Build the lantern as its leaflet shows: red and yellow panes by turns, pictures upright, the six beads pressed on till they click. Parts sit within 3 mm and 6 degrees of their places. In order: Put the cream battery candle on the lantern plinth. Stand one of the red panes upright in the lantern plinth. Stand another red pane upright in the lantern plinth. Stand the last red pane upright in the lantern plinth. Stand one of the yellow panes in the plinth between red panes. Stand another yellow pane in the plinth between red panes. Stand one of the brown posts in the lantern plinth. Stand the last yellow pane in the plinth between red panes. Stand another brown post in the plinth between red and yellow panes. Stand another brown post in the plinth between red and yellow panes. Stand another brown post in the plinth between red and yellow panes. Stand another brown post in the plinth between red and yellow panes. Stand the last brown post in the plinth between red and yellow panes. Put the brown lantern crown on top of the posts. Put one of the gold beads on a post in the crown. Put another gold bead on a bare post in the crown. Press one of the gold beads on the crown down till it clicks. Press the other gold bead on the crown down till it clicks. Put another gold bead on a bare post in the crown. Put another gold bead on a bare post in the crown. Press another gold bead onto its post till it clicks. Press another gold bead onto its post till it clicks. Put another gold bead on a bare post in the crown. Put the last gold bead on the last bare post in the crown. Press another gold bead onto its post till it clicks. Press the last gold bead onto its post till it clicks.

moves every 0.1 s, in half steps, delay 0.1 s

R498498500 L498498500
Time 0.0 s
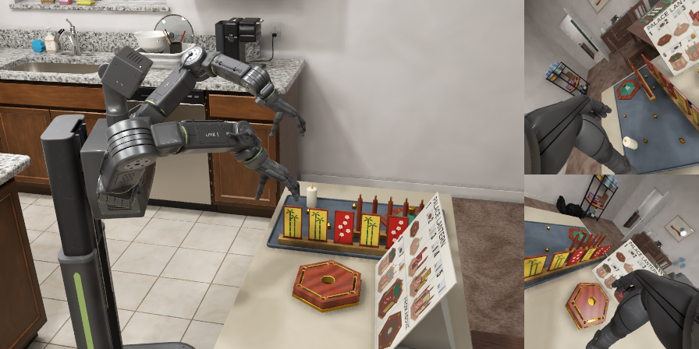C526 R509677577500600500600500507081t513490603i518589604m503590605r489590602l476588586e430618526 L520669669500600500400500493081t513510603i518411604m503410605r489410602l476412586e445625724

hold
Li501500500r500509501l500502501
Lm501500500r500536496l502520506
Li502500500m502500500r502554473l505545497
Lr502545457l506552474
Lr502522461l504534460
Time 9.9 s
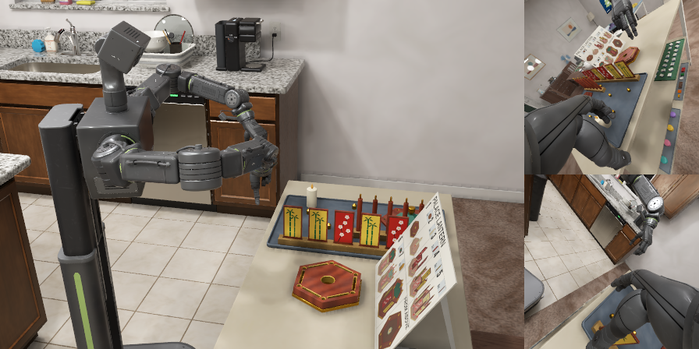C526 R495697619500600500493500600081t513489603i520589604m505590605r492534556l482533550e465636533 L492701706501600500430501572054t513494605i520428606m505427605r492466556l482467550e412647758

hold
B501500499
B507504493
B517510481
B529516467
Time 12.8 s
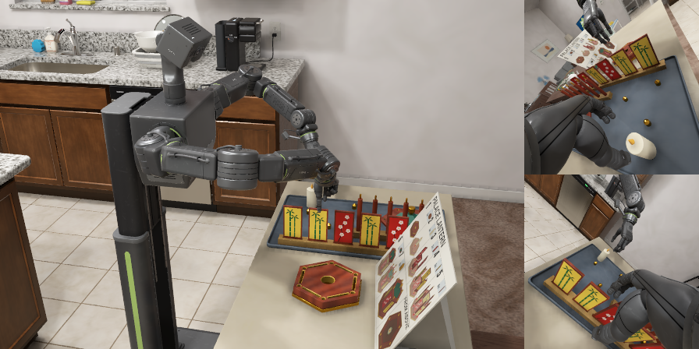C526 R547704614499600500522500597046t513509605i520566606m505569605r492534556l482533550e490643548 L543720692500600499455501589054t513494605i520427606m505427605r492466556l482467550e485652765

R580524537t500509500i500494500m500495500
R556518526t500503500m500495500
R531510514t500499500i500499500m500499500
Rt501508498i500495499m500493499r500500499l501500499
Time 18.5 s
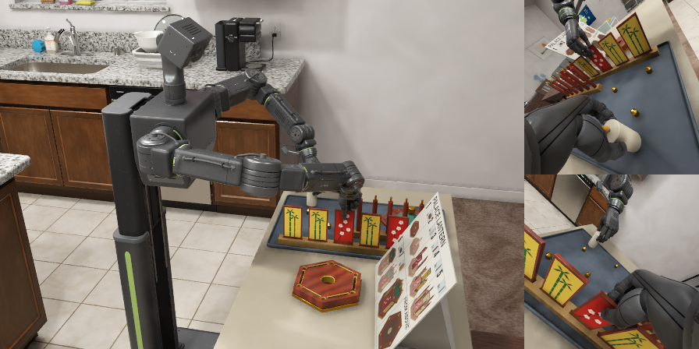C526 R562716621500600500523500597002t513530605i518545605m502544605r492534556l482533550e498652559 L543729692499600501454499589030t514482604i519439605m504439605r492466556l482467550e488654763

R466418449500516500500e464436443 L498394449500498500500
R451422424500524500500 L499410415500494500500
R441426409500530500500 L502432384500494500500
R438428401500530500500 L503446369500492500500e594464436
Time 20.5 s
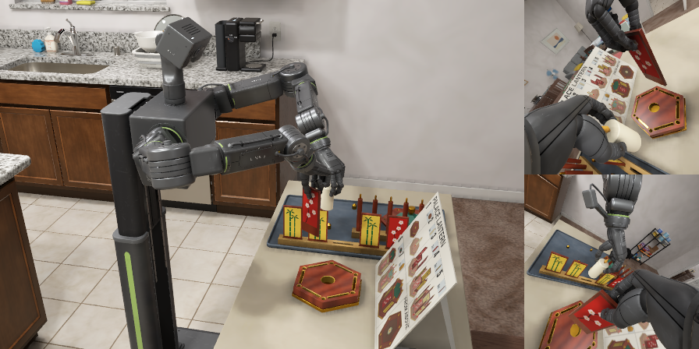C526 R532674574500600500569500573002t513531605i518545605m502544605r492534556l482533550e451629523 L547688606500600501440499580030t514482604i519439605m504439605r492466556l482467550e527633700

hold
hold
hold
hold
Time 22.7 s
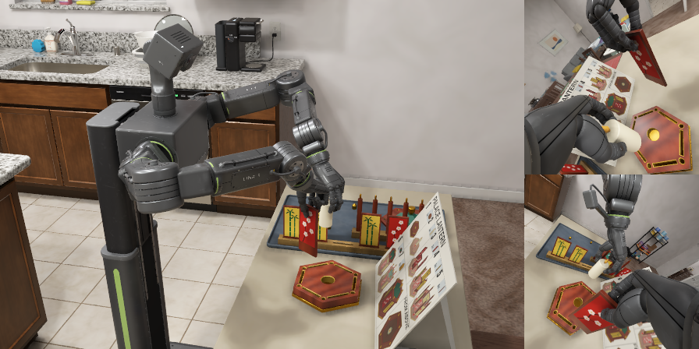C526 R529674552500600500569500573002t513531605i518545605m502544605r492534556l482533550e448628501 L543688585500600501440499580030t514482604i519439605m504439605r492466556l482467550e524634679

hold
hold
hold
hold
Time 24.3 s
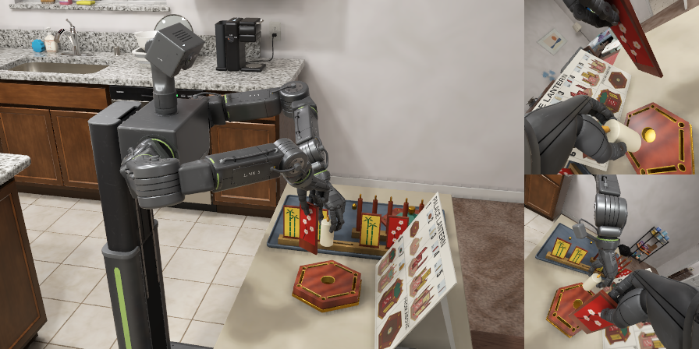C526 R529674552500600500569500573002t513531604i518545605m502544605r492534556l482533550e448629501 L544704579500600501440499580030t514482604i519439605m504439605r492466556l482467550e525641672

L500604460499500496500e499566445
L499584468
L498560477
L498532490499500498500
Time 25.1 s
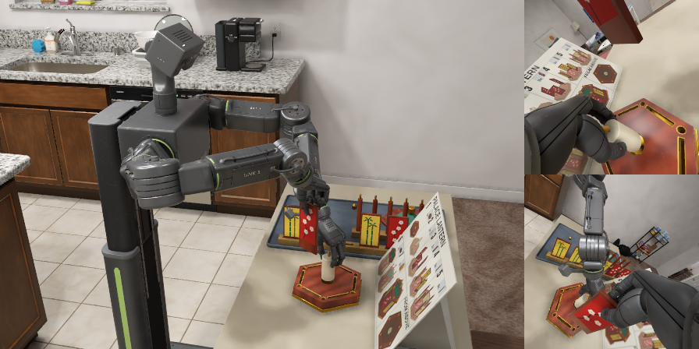C526 R529674552500600500569500573002t513531604i518545605m502544605r492534556l482533550e448629501 L544724571502600502440500580030t514482604i519439605m504439605r492466556l482467550e525655660

hold
L498502505
L498506505
L498510505
L500512504
L500512504
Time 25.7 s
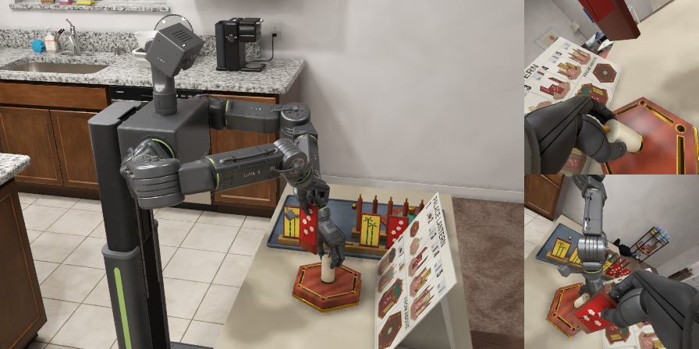C526 R529674552500600500569500573002t513531605i518545605m502544605r492534556l482533550e448629501 L544726571502600502440500580030t514482604i519439605m504439605r492466556l482467550e525656660

L499512503
L499512503
L499512503
L499512503
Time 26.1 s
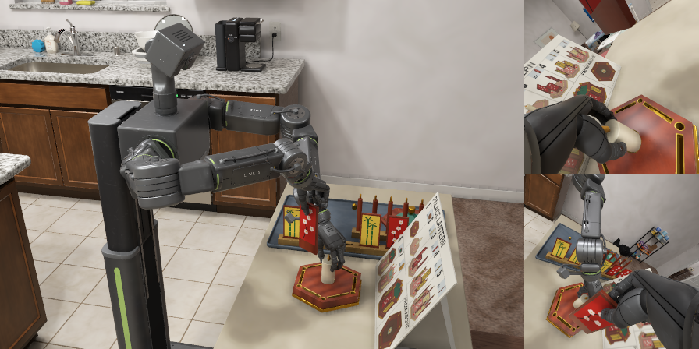C526 R529674552500600500569500573002t513531605i518545605m502544605r492534556l482533550e448629501 L545728571502600502440500580030t514482604i519439605m504439605r492466556l482467550e525657660

L497510503
L497510503
L497512503
L499512503
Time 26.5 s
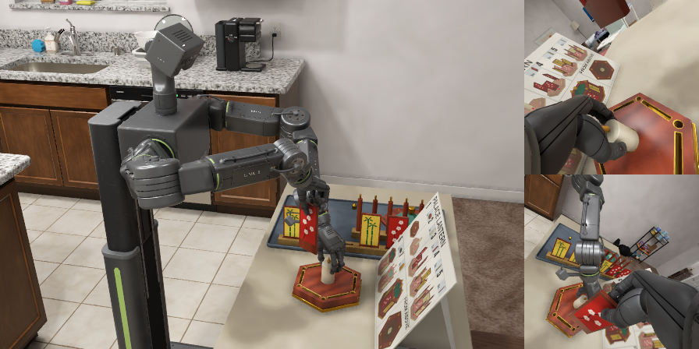C526 R529674552500600500569500573002t513531604i518545605m502544605r492534556l482533550e448629501 L545730571502600502440500580030t514482604i519439605m504439605r492466556l482467550e525659660

L499512503
hold
hold
hold
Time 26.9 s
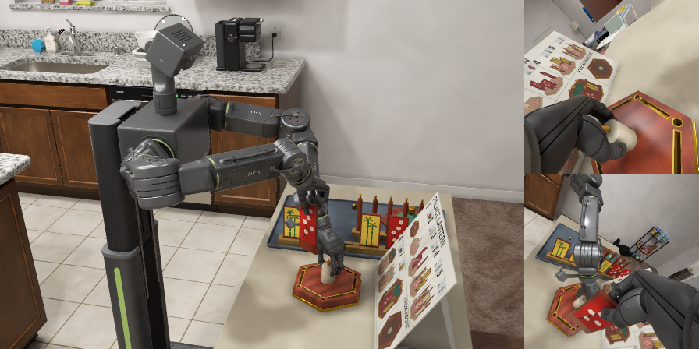C526 R529674552500600500569500573002t513531605i518545605m502544605r492534556l482533550e448629501 L545732571502600501441500580030t514482604i519439605m504439605r492466556l482467550e525660660

Lt499500500i499500500m500501500
L499498503t500501500i500501500m500501500
Li500499500m500499500
L499492503t500501500i500498500m500498500
L497478503t500501500i500497500m500497500
R500498506 L499456503t500503500i500497500m500497500e503468501
R507506514 L500430504500498500500t500508500i501492500m500491500
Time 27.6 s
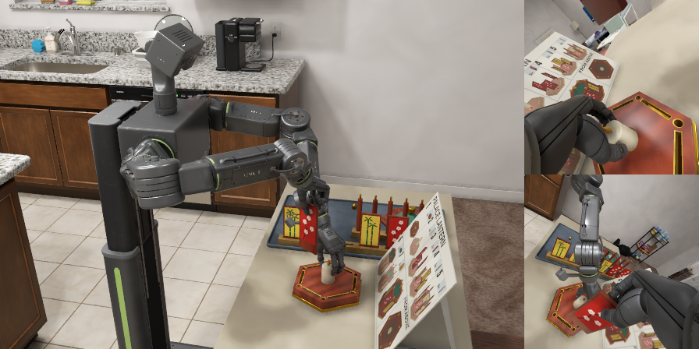C526 R529674552500600500569500573002t513531605i518545605m502544605r492534556l482533550e448629501 L545730571502600502440500580035t513484604i518436605m504437605r492466556l482467550e525660660

R519516529500498500500 L504412511499494498500t500509500i501492500m501491500
R537532548 L518418538496484495500t499507500
R555542567502496499500 L534434569493472492500i501497500
R566552580502496499500 L548450591491462488500e504474575
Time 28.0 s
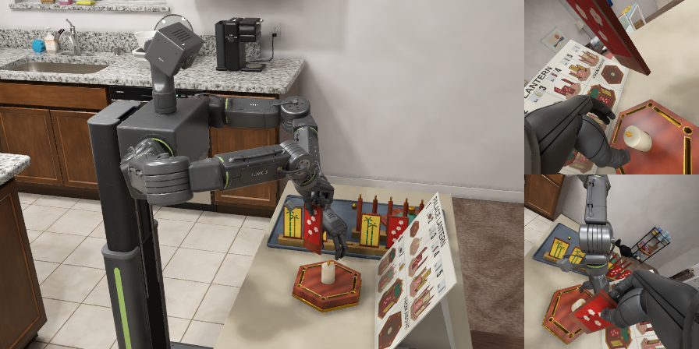C526 R535679559499600500568500574002t513531604i518545605m502544605r492534556l482533550e456628505 L547715576504600500434503575053t513493604i520428605m505428605r492466556l482467550e526650667

R572556586502494499500e597508556 L552458600491458488500t500501500e501478578
R572558586501494497500e598514562 L554462600491458486500e497484578
R572558584503496497500e594520565 L551462598489458487500e494488577
R567562582503496497500 L551464598489458487500
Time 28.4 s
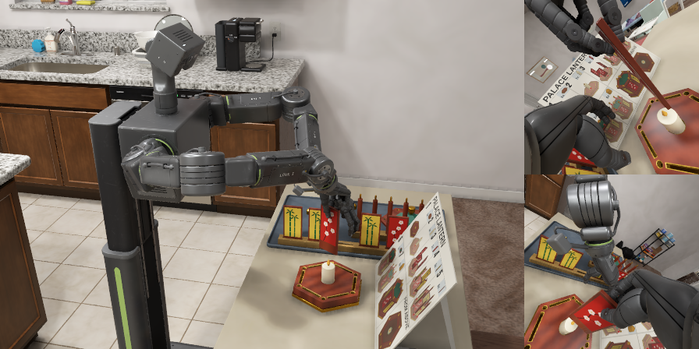C526 R547689573499600501565500576002t513531604i518545605m502544605r492534556l482533550e473630515 L557709593512599496418513556054t513494604i520428605m505428605r492466556l482467550e526647681

R559568574 L551464598491458486500
R545576558501496497500 L553464598491458488500
R532580539 L552466594491458488500e485494559
R517572522e531542525 L542470578492466490500e486494543
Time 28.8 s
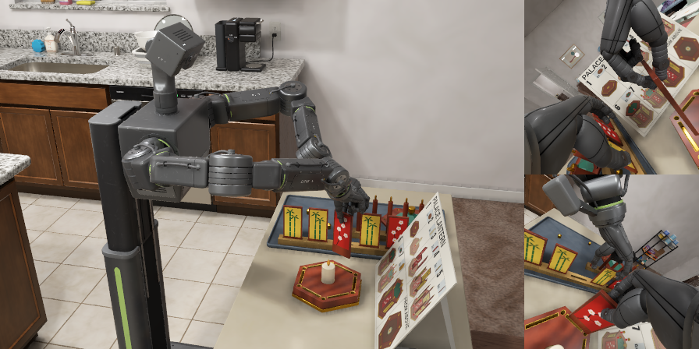C526 R556700583499600502564499577002t513531604i518545605m502544605r492534556l482533550e482635522 L566703607520598494409521537054t513494604i520428605m505428605r492466556l482467550e524646690

R505556509e519528516 L530478557495474491500
R499534503e509518507 L517486534498484494500
hold
hold
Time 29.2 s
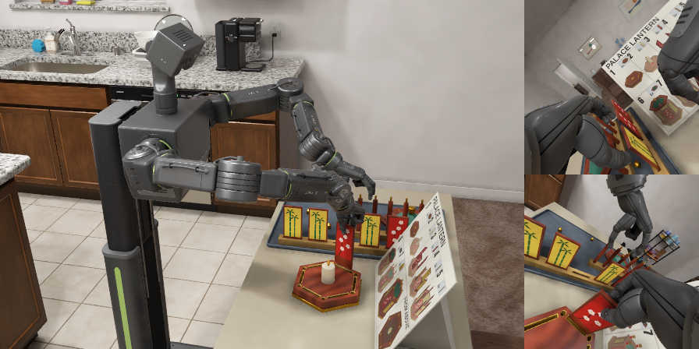C526 R557709585500600502563498577002t513531604i518545605m502544605r492534556l482533550e486641525 L571700617525597494406526522054t513494604i520428605m505428605r492466556l482467550e522645697

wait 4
R497498499 L496498500
L497498497
R497498499
hold
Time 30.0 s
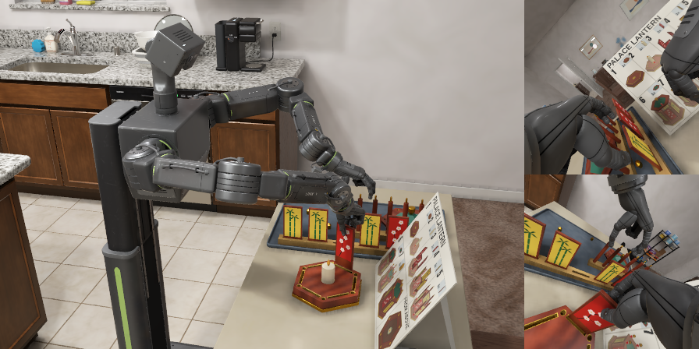C526 R558709585500600502563498577002t513531604i518545605m502544605r492534556l482533550e486641525 L571700617525597494406526522054t513494604i520428605m505428605r492466556l482467550e522645697

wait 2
R497500499
R497504499
R496508500502500499500
R496512500
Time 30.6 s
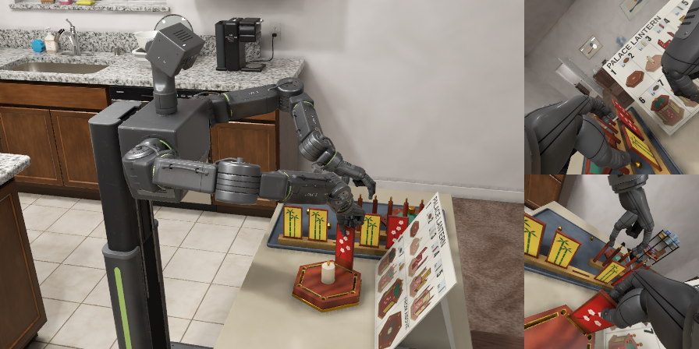C526 R558710584500600502563498577002t513531604i518545605m502544605r492534556l482533550e486641525 L571700617525597494406526522054t513494604i520428605m505428605r492466556l482467550e522645697

R496512500
R498512501
R498512501
R498512501
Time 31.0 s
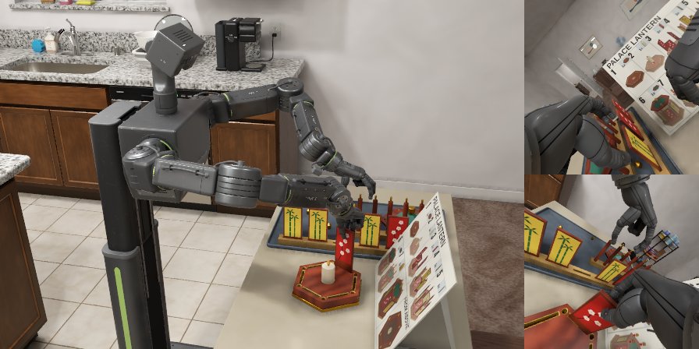C526 R557712584500600503563497577002t513531604i518545605m502544605r492534556l482533550e486643525 L571700617525597494406526522054t513494604i520428605m505428605r492466556l482467550e522645697

R496512501
R496512501
R496512501
R498512501
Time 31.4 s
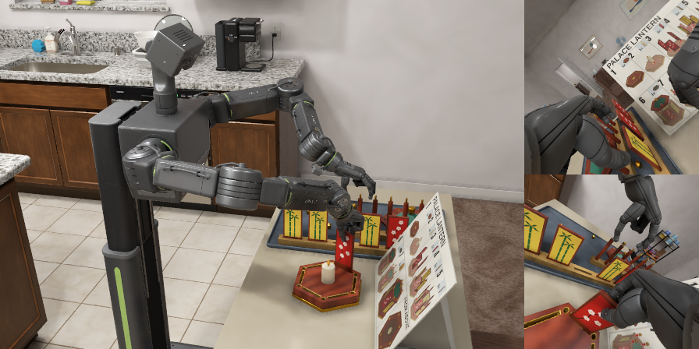C526 R557715584500600503563497577002t513531604i518545605m502544605r492534556l482533550e486644525 L571700617525597494406526522054t513494604i520428605m505428605r492466556l482467550e522645697

R498512501
R498512501
hold
R497504499
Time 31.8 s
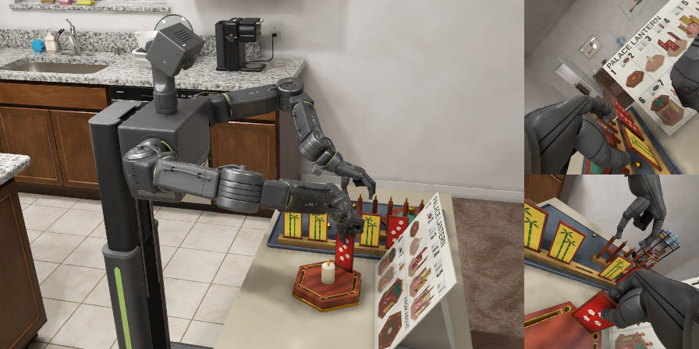C526 R557717585500600503563497577002t513531604i518545605m502544605r492534556l482533550e487646525 L571700617525597494406526522054t513494604i520428605m505428605r492466556l482467550e522645697

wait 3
R496498501t499501500i499500500m500501500
Rt500499500i500499500m500499500
R498496501i500501500m500501500
R498492501t500499500i500501500m500501500
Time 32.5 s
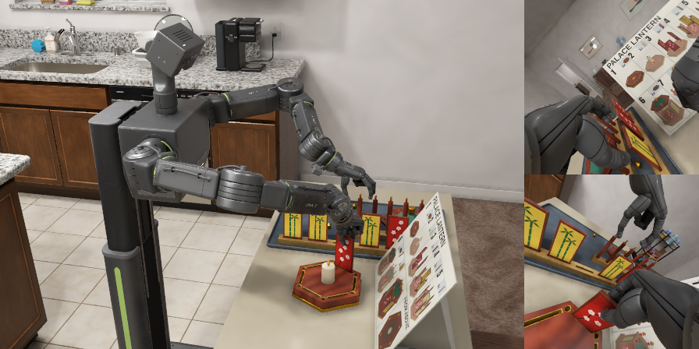C526 R557717584500600503563497577004t513529605i518546606m502545605r492534556l482533550e487646525 L571700617525597494406526522054t513494604i520428605m505428605r492466556l482467550e522645697

R498476501t500499500i500503500m500503500
R496456500t500498500i500503500m499503500e495476498
R497438497500506500500t500492500i500509500m500509500e493460498
R497432492501514497500t500492500i501510500m501511500e488450496
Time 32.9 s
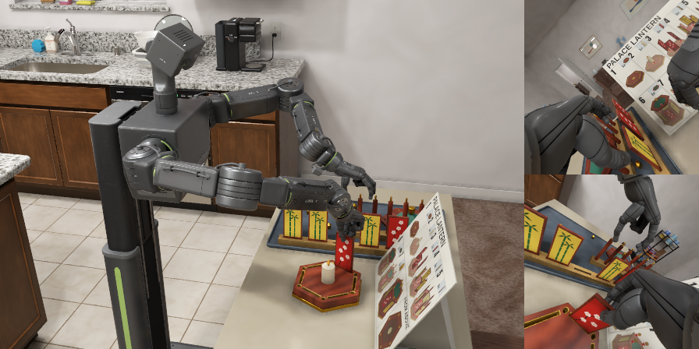C526 R557711584500600503564497577011t513526605i518550606m502549605r492534556l482533550e486642525 L571700616525597494406526522054t513494604i520428605m505428605r492466556l482467550e522645697

R499446485500526496500
R499468479501536491500m502505500
R499482475501542491500i501502500m502502500e485442506
R498488473503546490500e487444511
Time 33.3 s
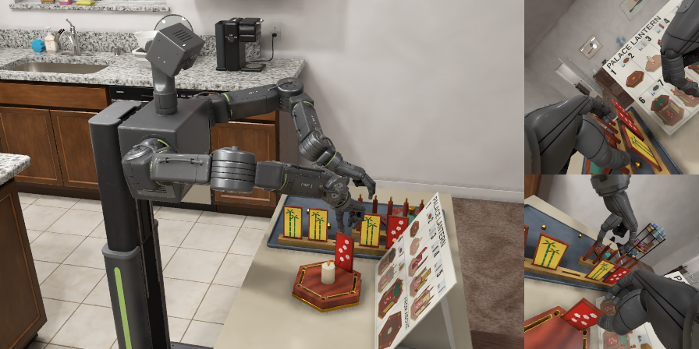C526 R558705582504600503575495566025t513520605i519558606m504558605r492534556l482533550e484634524 L571700617525597494406526522054t513494604i520428605m505428605r492466556l482467550e522645697

R497490474503546490500e490460508
R495492476503546490500e487482494
R497492475503544490500e487514477
R499490475502546489500
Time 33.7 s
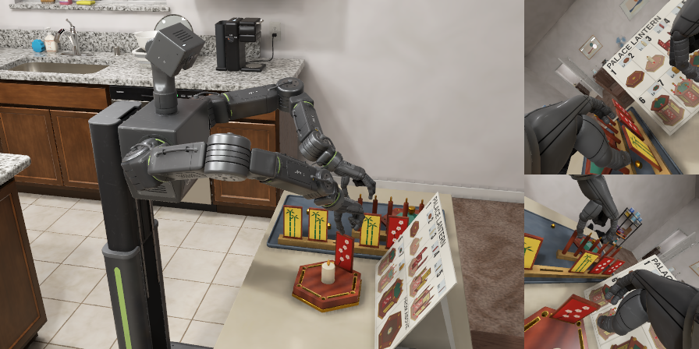C526 R558703577510599503589490544026t513520605i520559606m505559605r492534556l482533550e481626525 L571700617525597494406526522054t513494604i520428605m505428605r492466556l482467550e522645697

R501490474502546489500
R501490474502546489500
R499490475502546489500
R499490475502546489500
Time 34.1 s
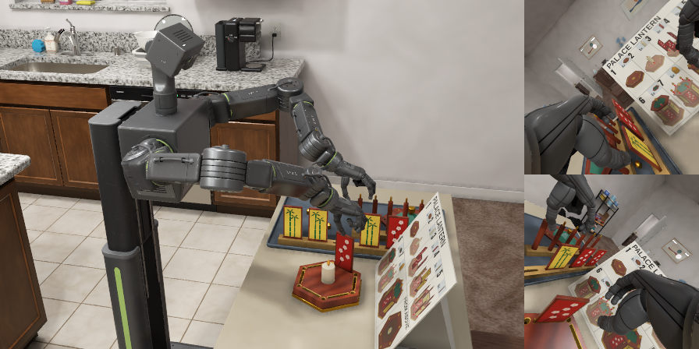C526 R559701572518598500597483515026t513520605i520559606m505559605r492534556l482533550e478632519 L571700616525597494406526522054t513494604i520428605m505428605r492466556l482467550e522645697

R500490477502546489500
R500490477502546489500e508508505
R500492477503542490500
R499492481502536493500
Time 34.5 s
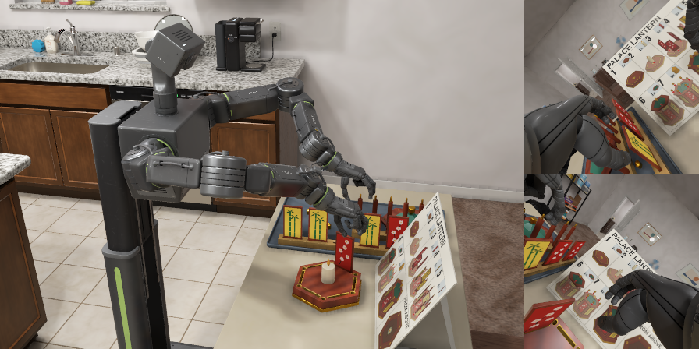C526 R559700568523597497597477491026t513520605i520559606m505559605r492534556l482533550e479634519 L571700616525597494406526522054t513494604i520428605m505428605r492466556l482467550e522645697

R498496488500522496500
hold
R497498499
hold
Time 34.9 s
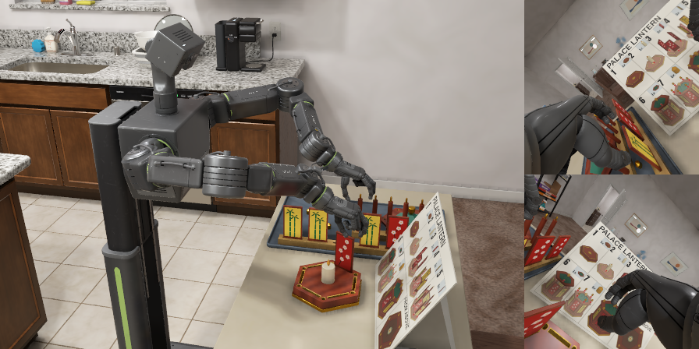C526 R559699565525597494594474478026t513520605i520559606m505559605r492534556l482533550e480634519 L571700616525597494406526522054t513494604i520428605m505428605r492466556l482467550e522645697

hold
B500501500
B500505500
B500511500
B500517500
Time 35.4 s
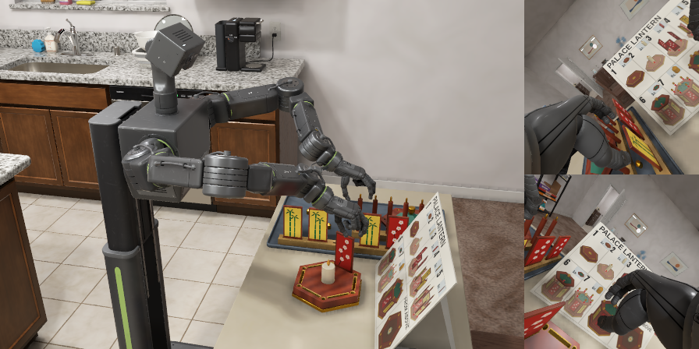C526 R559699566525597494594474478026t513520605i520559606m505559605r492534556l482533550e480634520 L571699617525597494406526522054t513494604i520428605m505428605r492466556l482467550e522645698

B499522500
B499528500
B499533500
B499538500
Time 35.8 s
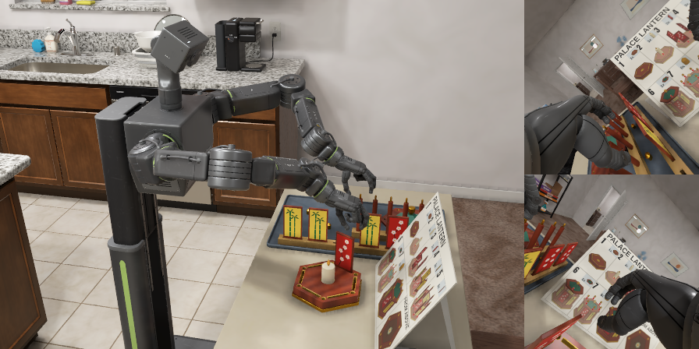C526 R562699578525597494594474478026t513520605i520559606m505559605r492534556l482533550e482634533 L574699629525597494406526522054t513494604i520428605m505428605r492466556l482467550e525645710

B499543500
B499548500
B499552500
B498556500
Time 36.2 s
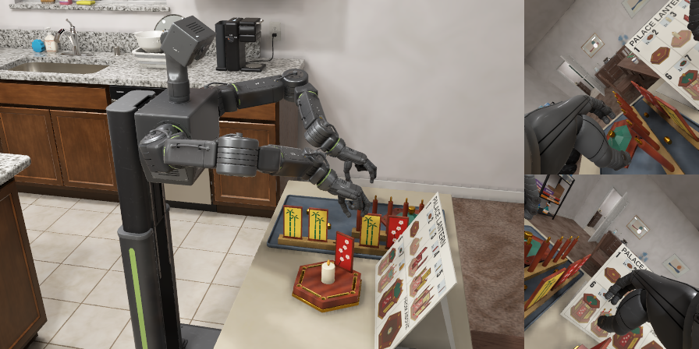C526 R566699598525597494594474478026t513520605i520559606m505559605r492534556l482533550e486634552 L578700649525597494406526522054t513494604i520428605m505428605r492466556l482467550e529645730

B498560500
B498563500
B499565500
B499567500
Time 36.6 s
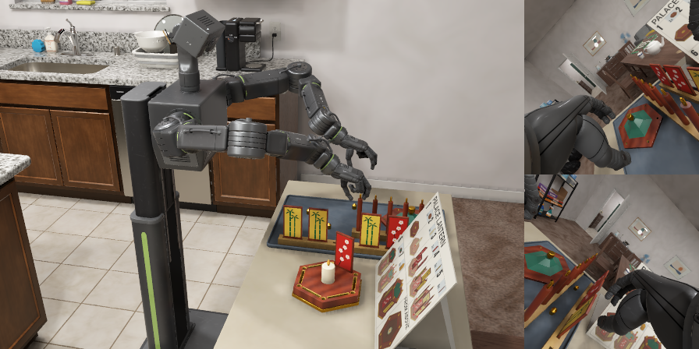C526 R570699620525597494594474478026t513520605i520559606m505559605r492534556l482533550e490634571 L582699671525597494406526522054t513494604i520428605m505428605r492466556l482467550e533645749

B498569500
B498571500
B498572500
B498572500
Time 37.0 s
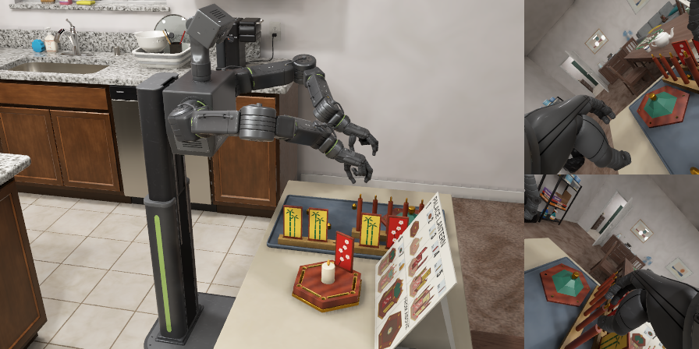C526 R577699653525597494594474478026t513520605i520559606m505559605r492534556l482533550e498634607 L589700704525597494406526522054t513494604i520428605m505428605r492466556l482467550e541645785

B498572500
B498572500
B498571500
B499569500
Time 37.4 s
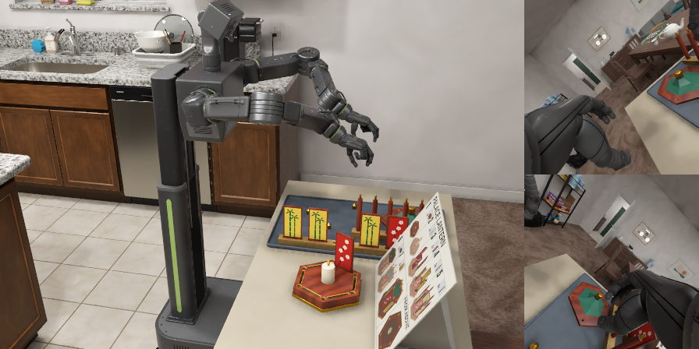C526 R584699683525597494594474478026t513520605i520559606m505559605r492534556l482533550e504634637 L596700734525597494406526522054t513494604i520428605m505428605r492466556l482467550e547645815

B499567500
B498564500
B498562500
B499559500
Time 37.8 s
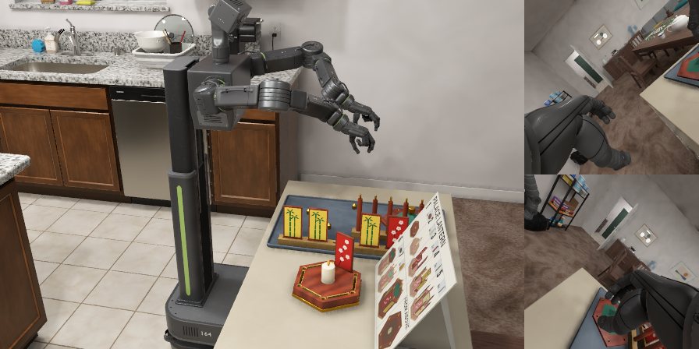C526 R589699707525597494594474478026t513520605i520559606m505559605r492534556l482533550e508634658 L601700758525597494406526522054t513494604i520428605m505428605r492466556l482467550e551645836

B499555500
R499500498 B498551500
B498547500
B499542500
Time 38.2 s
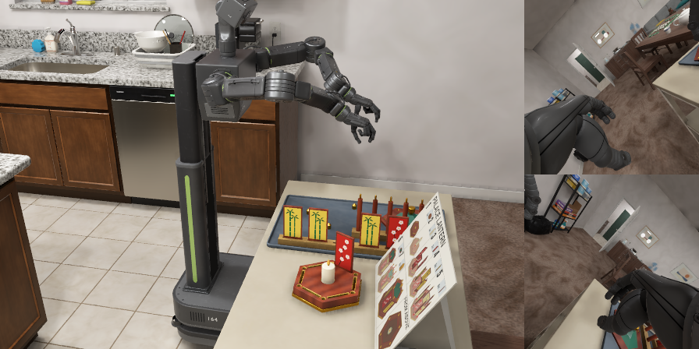C526 R594699730525597494594474478026t513520605i520559606m505559605r492534556l482533550e513634681 L606700781525597494406526522054t513494604i520428605m505428605r492466556l482467550e556645859

L495498498 B500537500
B499532500
B499526500
B499521500
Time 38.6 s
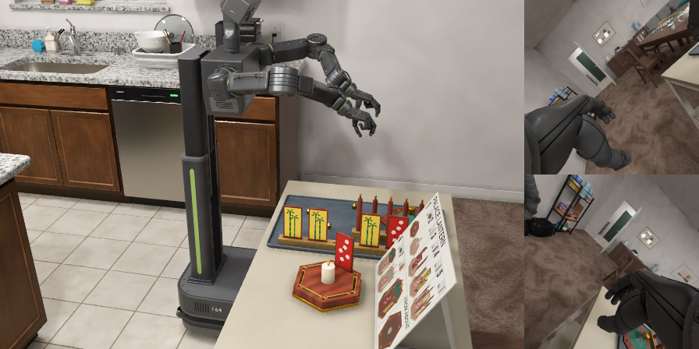C526 R597699746525597494594475478026t513520605i520559606m505559605r492534556l482533550e517634700 L609700797525597494406526522054t513494604i520428605m505428605r492466556l482467550e560645877

B500515500
B500510500
hold
B502503497
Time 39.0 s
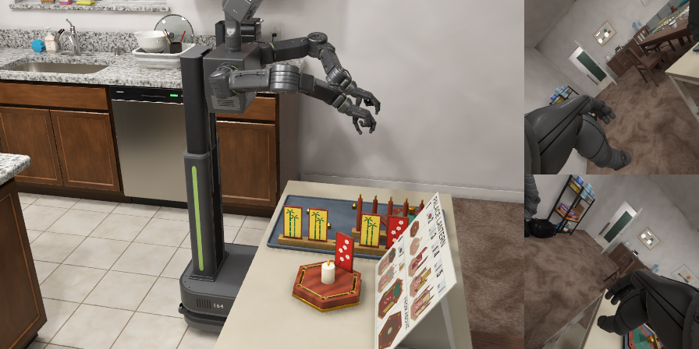C526 R598699751525597494594474478026t513520605i520559606m505559605r492534556l482533550e518634704 L610700802525597494406526522054t513494604i520428605m505428605r492466556l482467550e561645882

B505505492
B508510486
B512515480
B516520473
